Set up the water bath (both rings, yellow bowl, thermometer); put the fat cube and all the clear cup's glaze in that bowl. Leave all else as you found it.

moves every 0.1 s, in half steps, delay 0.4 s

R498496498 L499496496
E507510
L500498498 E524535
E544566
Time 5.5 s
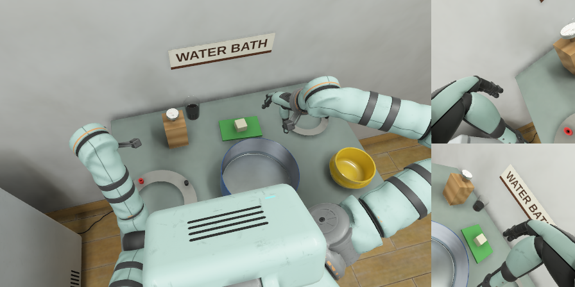C558 R548655370500600500451500587081t513490603i518589604m503590605e624606313 L435663348500600500549500413081t513510603i518411604m503411605e459680291

E558587
E559589
E546568
hold
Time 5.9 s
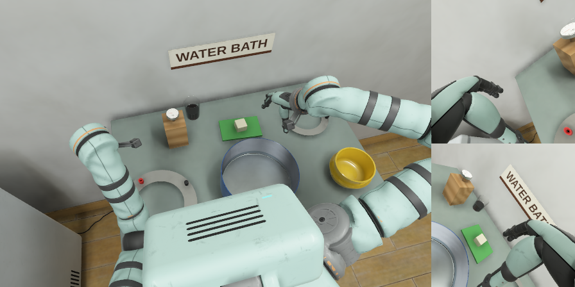C558 R548655370500600500451500587081t513490603i518589604m503590605e624607313 L435663348500600500549500413081t513510603i518411604m503411605e459680291

hold
hold
hold
hold
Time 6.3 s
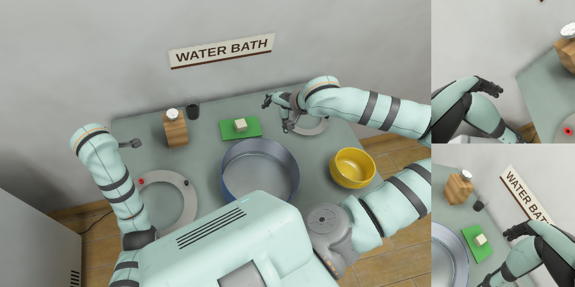C558 R548655370500600500451500587081t513490603i518589604m503590605e624607313 L435663348500600500549500413081t513510603i518411604m503411605e459680291

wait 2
L497498496500502500500
L489502496499508502500
L472510496496518503500
L456520493493528505500
L438528488493542508500
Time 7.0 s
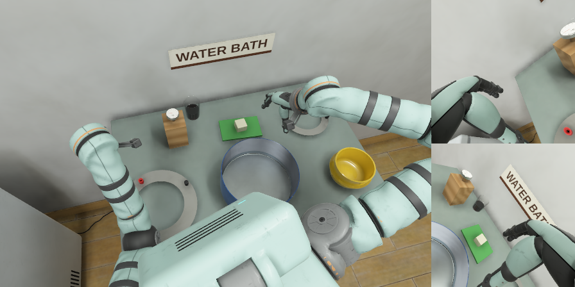C558 R548655370500600500451500587081t513490603i518589604m503590605e624607313 L435663348500600500549500413081t513510603i518411604m503411605e459680291

L421532481492554509500e408518469
R500496496 L405532469494564510500e391516457
L395528454500572512500e384512441
L388518437506576515500e379508425
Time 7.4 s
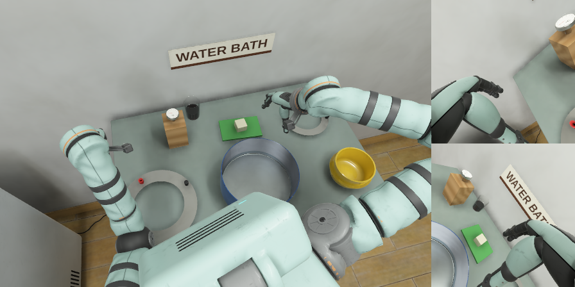C558 R548655370500600500451500587081t513490603i518589604m503590605e624607313 L427667347496600496533498406081t513510603i518411604m503411605e449683288

L385508419512576516500e378500406
L388506398515562511500e384498384
L399510374510536503500e395496356
L417514359501516498500e410488337
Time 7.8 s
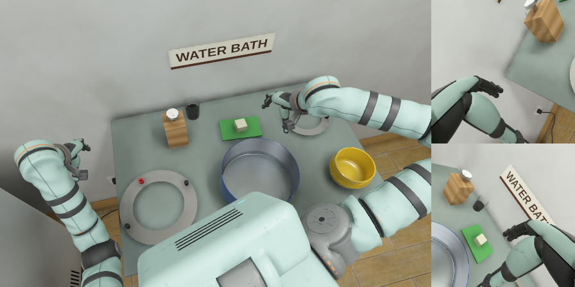C558 R548655370500600500451500587081t513490603i518589604m503590605e624606313 L406674340485599499483496402081t513510603i518411604m503410605e424685276

L439508355496506495500e428472331
L462498364491506492500e445450336
L484486381488508493500e460428351
L501476400485508494500e472414370
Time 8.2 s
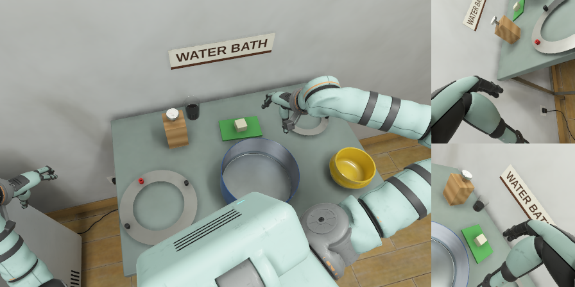C558 R548655370500600500451500587081t513490603i518589604m503590605e624606313 L382677316481597513447501415081t513510603i518411604m503410605e401684244

L514474418483508493500e484406394
L524474438484506491500e493404415
L527476453485506489500e498410439
L529480466487506490500e500422463
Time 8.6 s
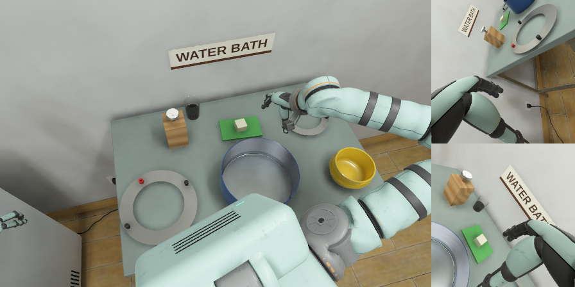C558 R548655369500600500451500587081t513490603i518589604m503590605e624607313 L375676288485599508443498418081t513510603i518411604m503410605e391670211

L526484478489504491500e502434476
L520488486492502493500e503450483
L512492491495502497500e501470494
L506496497e500488500
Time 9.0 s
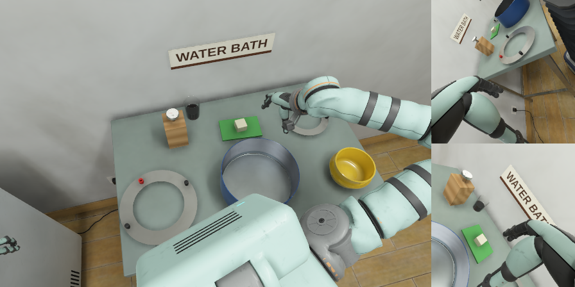C558 R548655370500600500451500587081t513490603i518589604m503590605e624606313 L380671275491600497438492422081t513510603i518411604m503410605e391650196

L504496497
hold
hold
hold
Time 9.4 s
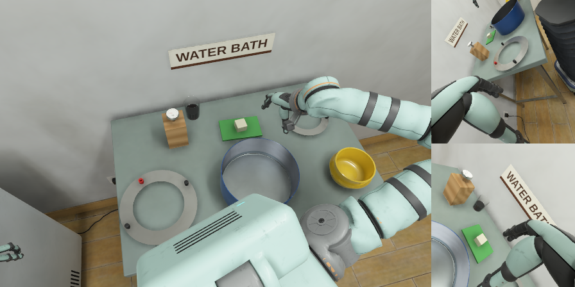C558 R548655370500600500451500587081t513490603i518589604m503590605e624606313 L384669272494600492436490424081t513510603i518411604m503410605e391643194

hold
hold
L502494497
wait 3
B499495498
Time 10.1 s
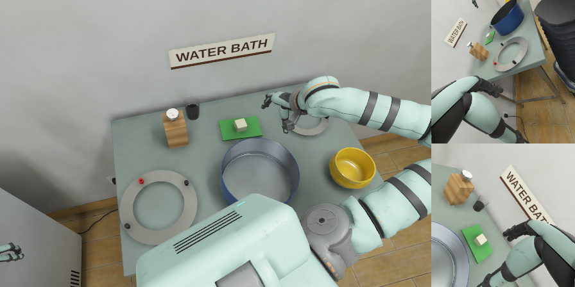C558 R548655370500600500451500587081t513490603i518589604m503590605e624606313 L384669272494600492436490424081t513510603i518411604m503410605e391643194

B497484492
L507494499500500500500 B495471485
B493458480
B491449475
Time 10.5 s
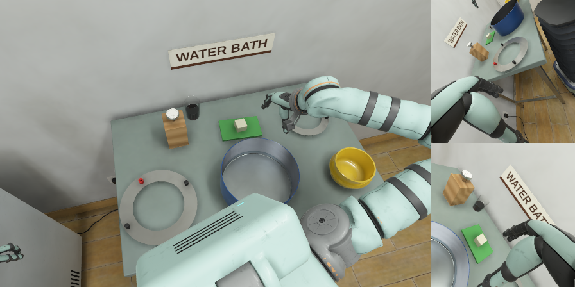C558 R548655370500600500451500587081t513490603i518589604m503590605e625606313 L384669272495600492436491424081t513510603i518411604m503410605e392643194

B490443472
B490442471
B490445473
R495496496 B491451476
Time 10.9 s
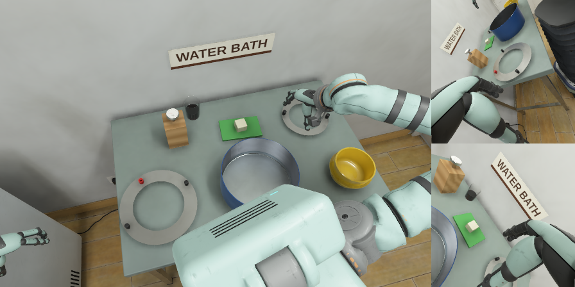C558 R573655374500600500457500590081t513490603i518589604m503590605e646606312 L403668286494600492431491428081t513510603i518411604m503410605e406643208

B493460480
B495471486
B497485493
hold
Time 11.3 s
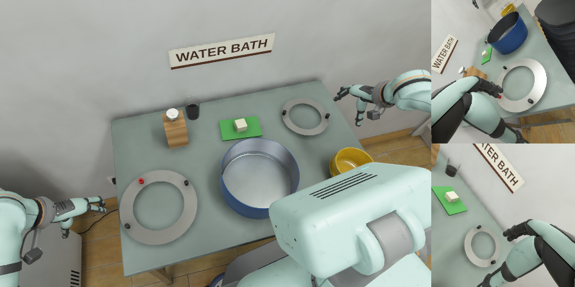C558 R608655377499600500464500593081t513490603i518589604m503590605e675606310 L432668304493600493426490434081t513510603i518411604m503410605e427643225

hold
hold
hold
hold
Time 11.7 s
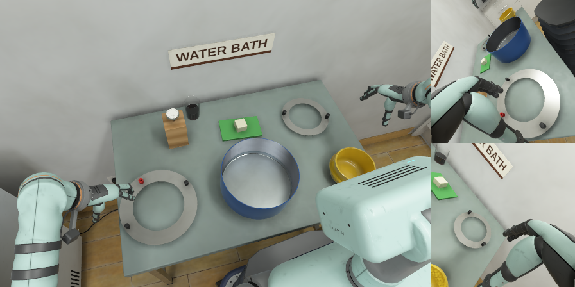C558 R620655377499600500467500594081t513490603i518589604m503590605e685607309 L442668309493600493424490436081t513510603i518411604m503410605e435643230

L509494499
hold
hold
R497494497500498500500 Lm500501500
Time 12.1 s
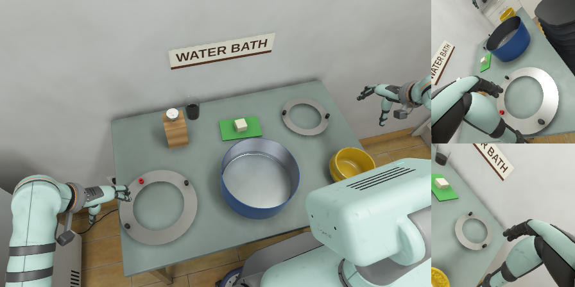C558 R618655377500600500467500594081t513490603i518589604m503590605e685606308 L440668309493600493424491436081t513510603i518411604m503410605e434643230

R495480496500492500500t500506501i500494501m500494500 L501494498t500494501i500506501m500506500
R487468493500486500500t500511501i500489501m500488500 L503490499500498500500t500489501i500511501m500512500
R458482487500482500500t500511501i500488501m500488500 L503494497t500488501i500512501m500512500
R425502479500482500500t500512500i500489500m500488500 L501502496500498500500t500488500i500511500m500512500
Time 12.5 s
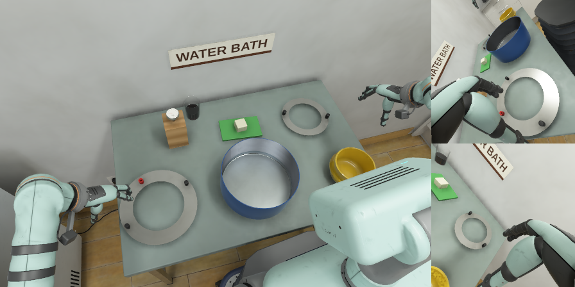C558 R618655377500600500466500594081t513490603i518589604m503590605e685606308 L441669309493600493424491436081t513510603i518411604m503411605e434643230

R406516477500484500500t500511500i500489500m500488500 L498510499500498500500t500489500i500511500m500512500
R402522476500488500500t500512500i500490500m500488500 L498514499500498500500t500488500i500510500m500512500
R403524474501488503500t500512500i500489500m500488500 L501516498502498501500t500488500i500511500m500512500
R404524472501488503500t500511500i500488500m500488500e434550602 L501518496502498501500t500489500i500512500m500511500
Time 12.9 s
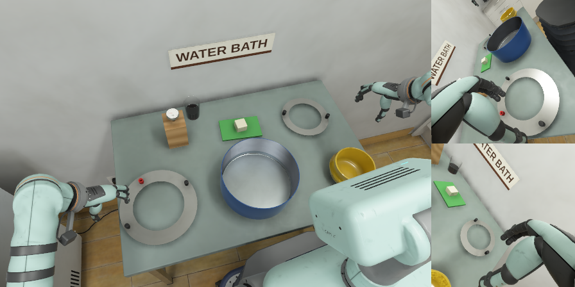C558 R609652374500600500455500589061t513502605i518575606m503576605e684611317 L441668308494600493425491435060t513497605i518425606m504424605e434643230

R404524472500488500500t500509500i500494500m500495500e423542596 L501522496500498500500t500491500i500506500m500505500
R404524472500488500500t500503500i500495500m500496500 L499524496500496500500t500497500i500505500m500504500
R403526474500488500500m500499500 L499524497t500501500m500501500
R405526475499486502500t500504499i500495499m500497499 L501524498500498500500t500496499i500505499m500503499
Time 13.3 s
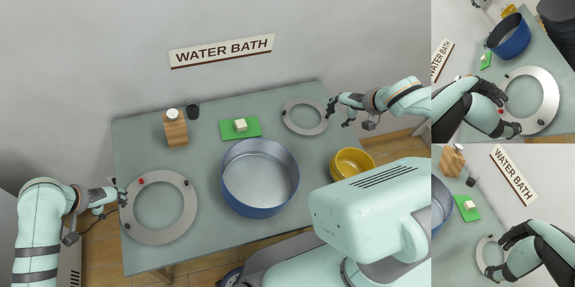C558 R587658369500600500447500585032t513516605i518561606m503561605e673625341 L441672309493600493426491434032t513483605i518439606m504439605e435646229

R405524475501486503500t500502500i500499500m500499500 L501524498500498500500t500498500i500501500m500501500
R406524473501488503500 L503524497500498500500
R406524473499488502500 L501524496500498500500
R406524473499488502500i500501500e398534523 L501524498i500499500
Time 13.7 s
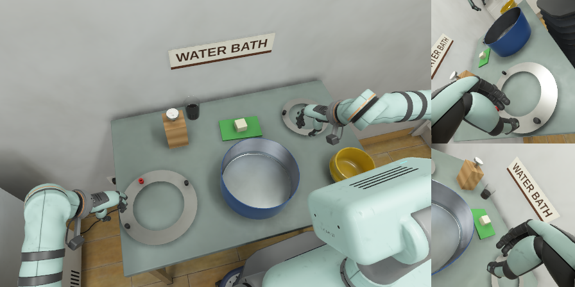C558 R565664364501600500439501579024t513520605i518556606m504557605e652632358 L440679309494600493427491432024t513480605i518444606m504443605e435650228

R405526475499488502500e399536515 L503524499502498501500
R407526475499488502500e402534506 L503524499
R407524475501488503500e405532498 L503524499500498500500
R407524475501488503500e408532491 L503524499
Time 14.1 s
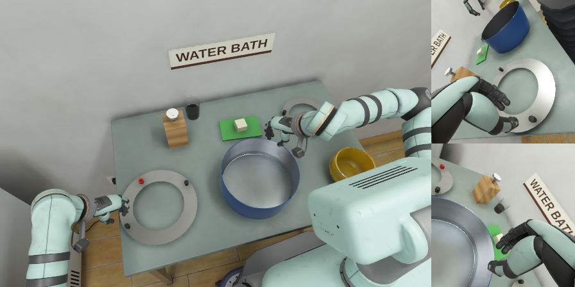C558 R543669358501600500432500573022t513522605i518556606m504557605e629637366 L440685308494600493428491431022t513478605i518444606m504443605e436654228

R407526475499488502500 L503522497
R406524477499488502500 L501520496502498501500
R406524477501488503500 L503520499
R407526475501486503500 L503516499
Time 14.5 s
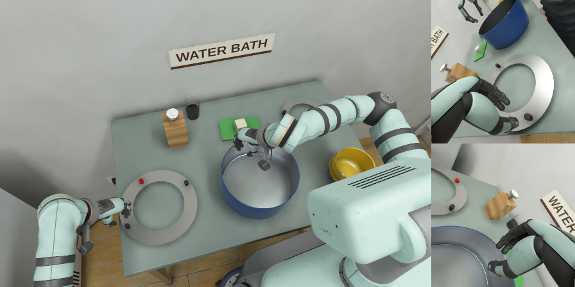C558 R522676353501600500425500567023t513522605i518557606m504557605e607643366 L440691308494600493429491430023t513478605i518443606m504443605e437659227

R407528475499486502500 L503514499
R410534479499488502500 L503512499
R428550483499486502500 L503510499
R449564488501484504500 L503508499
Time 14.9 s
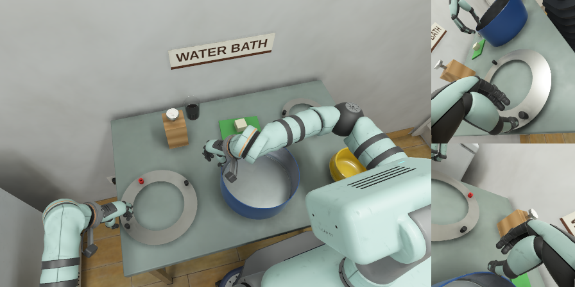C558 R500682347501600501419500559023t513522605i518557606m503557605e588648360 L440696308494600494430491429023t513478605i518443606m504443605e438662226

R473562497501486504500 L503504499
R493548502499490502500 L504502499
R502524501
hold
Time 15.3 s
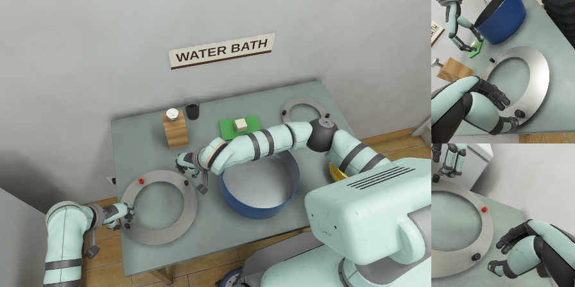C558 R483693343501600501413501550023t513522605i518557606m504557605e575654351 L439699308494600494430491429023t513478605i518443606m504443605e439664226

hold
hold
R504498501
hold
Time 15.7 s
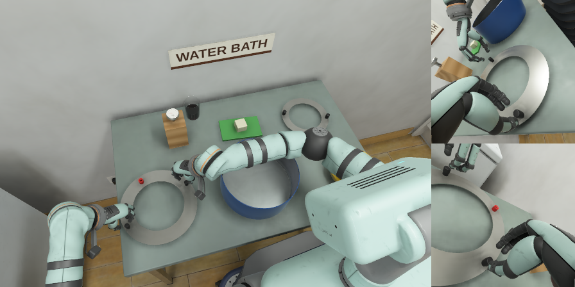C558 R482700343501600501411500546023t513522605i518557606m504557605e575658350 L440700309494600494430491429023t513478605i518443606m504443605e439665226

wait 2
R503512499 L504512499
R504526499t500504500i500496500m500497500 L506526500t500496500i500504500m500503500e509528505
R504530499t500506500i500494500m500495500 L504530499t500494500i500506500m500505500
R504526499499500502500t500506500i500494500m500495500 L504526499498498499500t500494500i500506500m500505500
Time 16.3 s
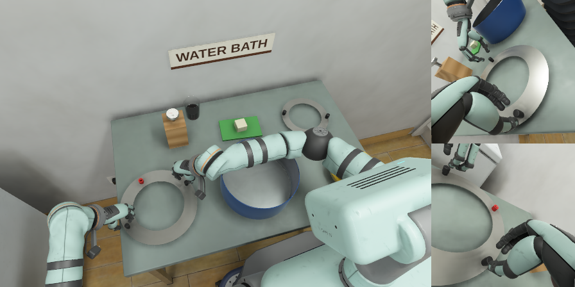C558 R482700343501600501411500546023t513522605i518557606m503557605e575658350 L440700309494600494430491429023t513478605i518443606m504443605e439665226

R504514499t500506500i500494500m500494500 L505514498t500494500i500506500m500505500
Rt500501500i500494500m500494500 Lt500498500i500506500m500505500
Ri500493500m500494500 L503496499t500500499i500507500m500505500
Rt500504499i500497499m500499499 Li500501499m500506500
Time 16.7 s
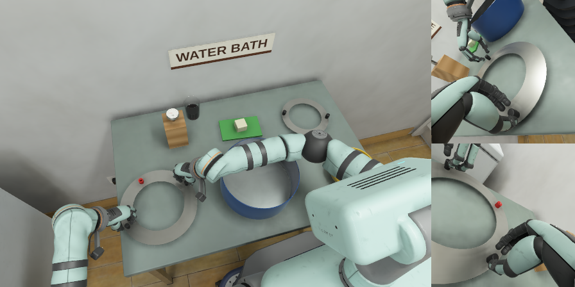C558 R482706343500600500411500546015t513526605i518552606m504553606e576662349 L440706309494600493430491429015t513474605i518448606m504447605e441670227

Rt500510498i500496498m500499499 Lt500497499i500504498m500501499
Rt501514496i499495497m500499499 Lt501492499i499507498m500501499
Rt500510497i499495498m500498499 Lt501488497i499509497m500502498
Rt500508497 Lt501490498
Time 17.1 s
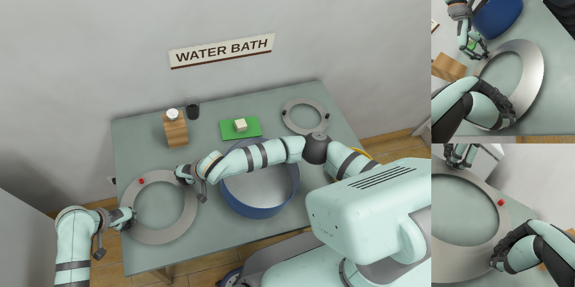C558 R482707343500600500411500546008t513527605i518547607m503548606e576663349 L441707309495600493430491429009t513473605i518452607m504452606e441670227

Rm500497498
hold
Lt501490497
R503496499
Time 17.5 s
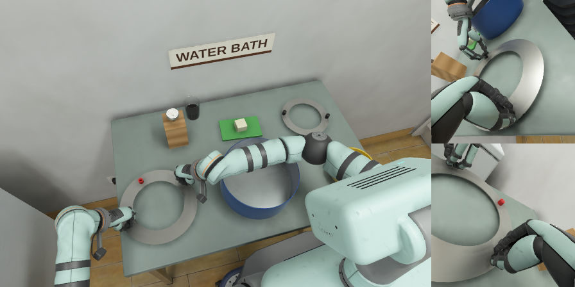C558 R482707343500600500411500546007t513530604i518548606m503549605e576663349 L441708309495600493430491429007t513472605i518453606m503452605e441670227

R503494499
R505492498 Lt501490497
hold
Li499509497
Lt501489497
hold
R504488499 L504490499
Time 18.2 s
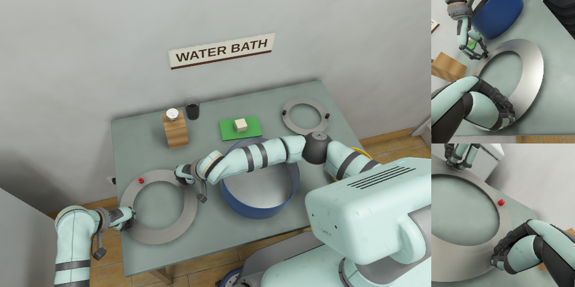C558 R482707343500600500411500546007t513530604i518548606m503549605e577663349 L441707309495600493430491429007t512471605i518452606m503452605e441670227

R513468500 L511470500m500504498
R521444501 L520444503
R530420504i500493497 L528420504t502489496i500511496
R536404506t500509497i500492497 L534404506500502500500t502488496
R540400508t500510497i499491497m501496499 L540398508e482442515
R546404508i499492497 L548402509
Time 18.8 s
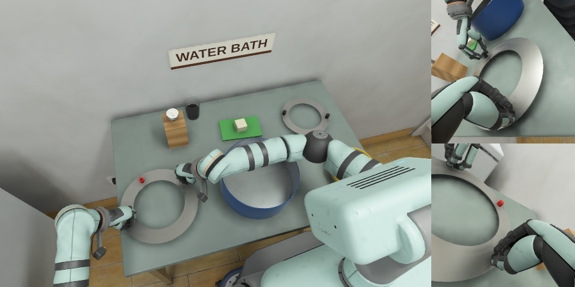C558 R484703343500600500411500546007t513530604i518548606m503549605e578660351 L442704309495600493430491429007t512471605i517452606m503452605e439666227

R564420510501502498500 L564420512
R584440515t501511497m500496498 L581440516500502500500
R597466520 L595466519
R605486522498502499500 L603486522
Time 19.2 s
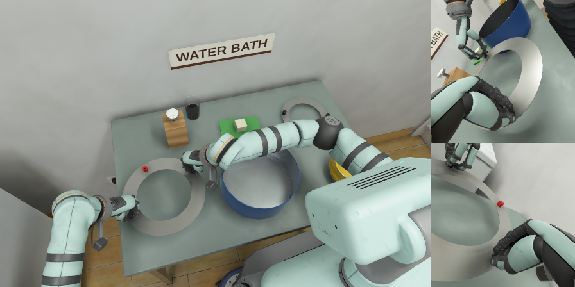C558 R491683345499600500411499546006t512530604i518547605m503549605e584649357 L449684311494600493430491429005t512471605i519454606m503452605e435653229

R605494520 L603494522501502498500e491498556
R605496520501502498500 L603494522e493514574
R605496520501502498500 L602496524503502499500
R607496521 L605496522
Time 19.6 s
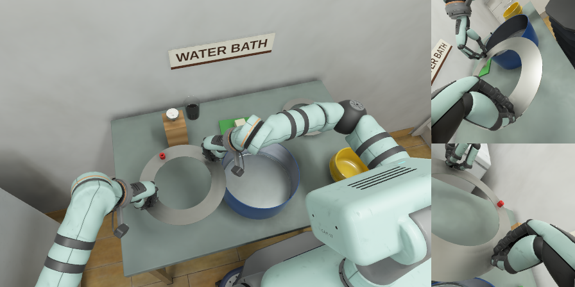C558 R510673349499600501412499547006t513530605i518547605m503549606e602644364 L467674315493599492429490430005t512471605i519454606m503452605e433643237

R607498521498502499500 L606496523501502498500
R607498521 L605496522
R605496522 L603496522e531524617
R593500518501502498500 L591498518500502500500
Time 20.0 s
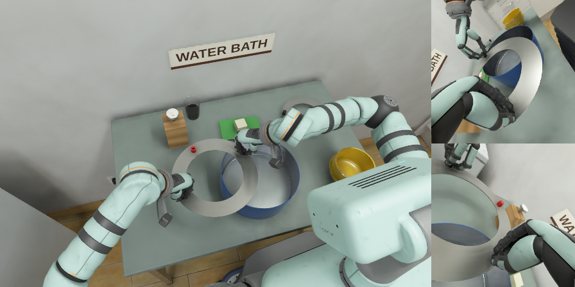C558 R532672353499600501412499548005t513530605i518547605m503550606e625645366 L489674320494600493428490431005t512471605i519454606m503452605e432646255

R566510513 L566508513
R538514507 L538516505503502499500m501506498
R515508501
hold
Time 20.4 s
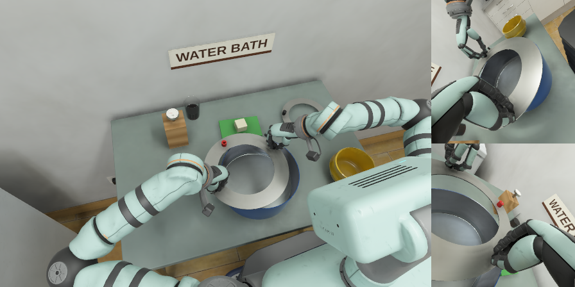C558 R555673358499600501413499549005t513531605i518547605m503550606e650644360 L511674325494600493428490432005t512470604i519454606m503451605e438649279

L499498497
hold
R503502499 L503500499
R501512498502502505500 L501510496502500505500
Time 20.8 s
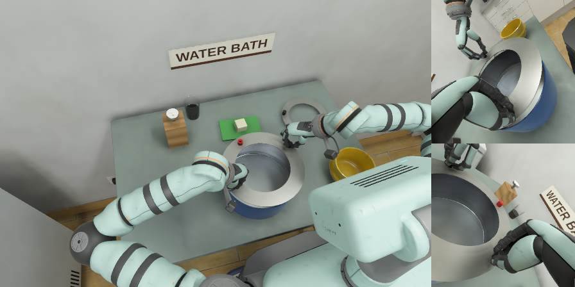C558 R562675360499600501413499550005t513531605i518547605m503550606e655645357 L518676327494600493427491432005t512470605i519454606m503452606e440652284

R501520496504500508500 L499518496504500508500
R501520496m501494497 L501516496t503489496
R501516498502500501500e499526496 L501514496501500503500
R501514498e499522497 L499512497
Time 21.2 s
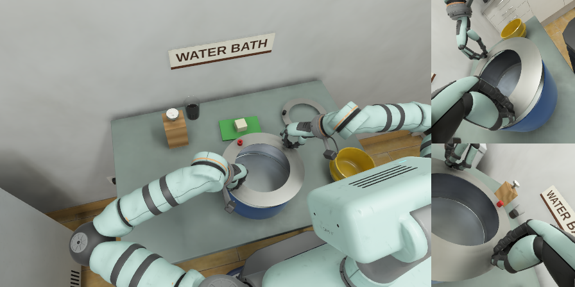C558 R562676360499600501413499550005t513531605i518547605m503550606e656646357 L518677327494600494427491432005t512471605i519454606m503452606e441652284

R501512498t501506498i499495498m500497498 L499512497t501493498i499506498m500504498
Rt500502500i500499500m500499500 Lt500499500i500501500m500501500
Rt500499500i500501500m500501500 Lt499501500i500499500m500499500
R501500498t500499500i500501500m500501500 L501500498t499502500i500499500m500498500
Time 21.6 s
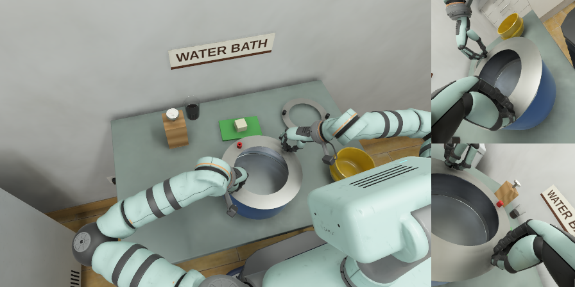C558 R562681360496600503413496550005t513530605i518547605m504550605e656651355 L518681327490599495427490432005t514470604i519454606m503452606e441655283

R501500498t500498500i500502500m500502500 Lt499502500i500498500m500498500
Rt500497500i500502500m500503500 Lt500503500i500498500m500498500
Rt500495500i500506500m500505500 Lt500505500i500491499m500494499
Rm500503500 Lt500503500i499493499m500496499
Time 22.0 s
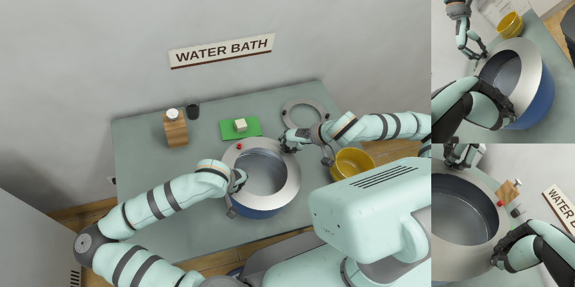C558 R562682359496600503413496550008t513529605i519549606m504551606e656652355 L518682326490599495427490432008t513472605i519452606m503451606e441656283

Ri499503500m500501500
Rt500499500 Li499499500
Li499501500
hold
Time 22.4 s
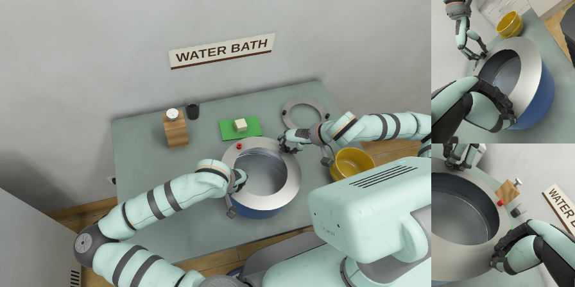C558 R562683360497600503413496550016t513525605i519553606m504555606e656652355 L518683326490599495427490432016t513476605i519447606m503446605e441656283

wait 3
R499498497 L499498497
hold
hold
R501480498500498500500 L501474498503500499500t500501500i500499500m501499500
R504464499500494500500t500498500i500502500m500502500 L503450503507498498500i500498500m501498500
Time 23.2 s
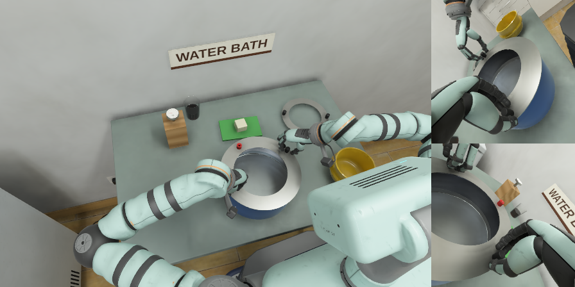C558 R562683359496600503413496550019t513524605i518555606m504555606e656652355 L518683326490599495427490432019t513477605i518445605m503445605e441656283

R514452509498490499500 L517440523509494499500e513472534
R524450523496486499500 L534444548510492497500t500501500m500499500
R537468539496484499500 L545470569510492497500
R550492550496486499500 L552498580510494497500
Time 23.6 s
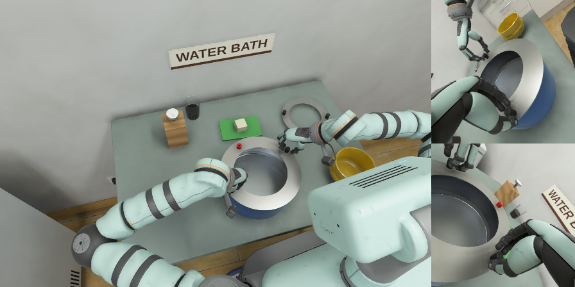C558 R562679360497600502412496548019t513523605i518555606m504555606e657649356 L518678327491600498428492431020t513477605i518445605m504444605e441652284

R555506555496486499500 L555512585510494497500
R555512554496486499500 L553514585510494497500
R553514553498488499500 L553514583510494497500e564534553
R553514553498488499500 L554516581511494498500e567534549
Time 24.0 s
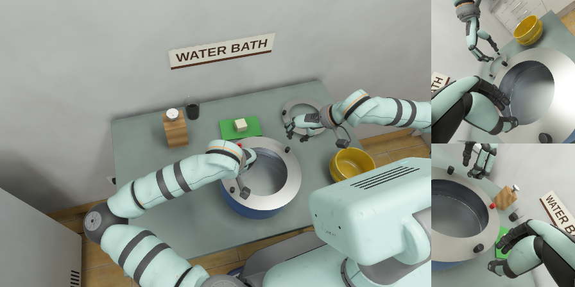C558 R570673368498600499408498538023t512522605i518557606m504557606e664644351 L527671341493600503432498427022t513478605i518444605m504443605e449651298

R553514553498488499500 L553516583511494498500e567528543
R553514553499486497500 L551516584510494497500e569524537
R551514552499486497500 L551516582510494497500
R551514552499488497500 L551516582511494498500
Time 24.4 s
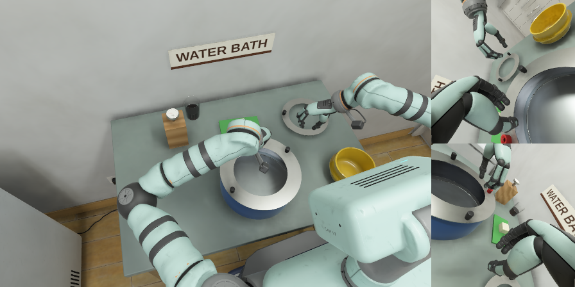C558 R582676380498600496404499529023t512522605i518557606m504557606e670645346 L539675361494599509435503424022t513478605i518444605m504443605e463656310

R551514552497488497500 L551516584511494498500
R551514552497486497500 L551516584511496498500
R551514552499486497500 L551516582511496498500
R550516552499488497500 L551516582510494497500
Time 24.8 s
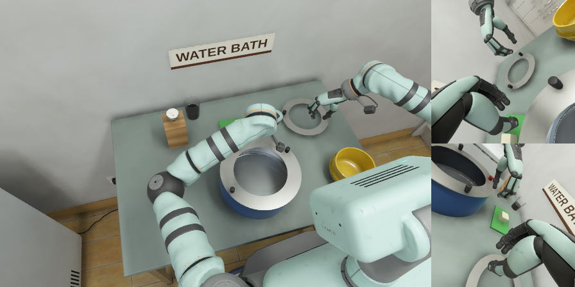C558 R594680393499600494402500519023t512522605i518557606m504557606e671647345 L551679380495599514439509421022t513478605i518444605m504443605e479659318

R545528546499488497500 L551518582511494498500
R539540539499488497500 L550526579511494498500
R526548528499488497500 L541546563511492498500e588484504
R514552515499490497500 L527564544512492496500e570488500
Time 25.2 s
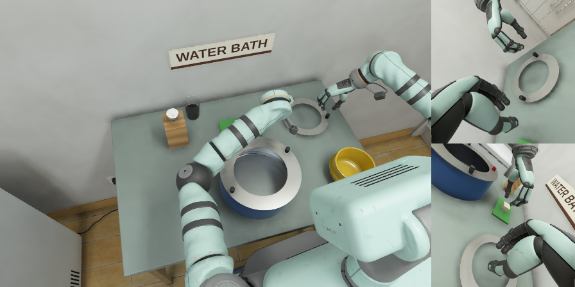C558 R606684405501600491400502509023t512522605i518557606m504557606e667650348 L563683399496598520442514420022t513478605i518444605m504443605e497658324

R505544504499494497500 L513558524511496498500e546498495
R501528498501496498500 L500542506509498499500e525504496
R497514497 L497524497e511506498
R499500497
